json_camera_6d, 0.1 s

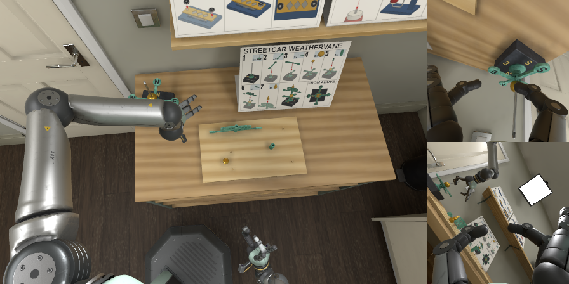R 138 333 954, -29 -87 -39, 44 24 -87, 32, tips 0 -26 129, 23 102 129, 0 24 131, -23 103 129. L -156 -119 1022, -11 -33 94, -92 38 2, 55, tips 0 37 133, 23 -101 131, 0 -36 135, -23 -98 133. Base. Camera 1960, -1 -29 -96
{"right": {"position": [0.138, 0.333, 0.954], "rotation": [-0.849, 0.424, -0.315, 0.439, 0.235, -0.867], "gripper": 0.032, "thumb": [0.000, -0.026, 0.129], "index": [0.023, 0.102, 0.129], "middle": [0.000, 0.024, 0.131], "ring": [-0.023, 0.103, 0.129]}, "left": {"position": [-0.156, -0.119, 1.022], "rotation": [0.365, 0.863, 0.351, -0.924, 0.381, 0.024], "gripper": 0.055, "thumb": [0.000, 0.037, 0.133], "index": [0.023, -0.101, 0.131], "middle": [0.000, -0.036, 0.135], "ring": [-0.023, -0.098, 0.133]}, "base": [0.000, 0.000, 0.000]}

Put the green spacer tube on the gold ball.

{"right": {"position": [0.138, 0.333, 0.954], "rotation": [-0.849, 0.424, -0.315, 0.439, 0.235, -0.867], "gripper": 0.032, "thumb": [0.000, -0.026, 0.129], "index": [0.023, 0.103, 0.129], "middle": [0.000, 0.024, 0.131], "ring": [-0.023, 0.103, 0.129]}, "left": {"position": [-0.097, -0.098, 1.029], "rotation": [0.312, 0.881, 0.355, -0.947, 0.320, 0.036], "gripper": 0.055, "thumb": [0.000, 0.037, 0.134], "index": [0.023, -0.102, 0.129], "middle": [0.000, -0.036, 0.135], "ring": [-0.023, -0.102, 0.129]}, "base": [0.000, 0.000, 0.000]}
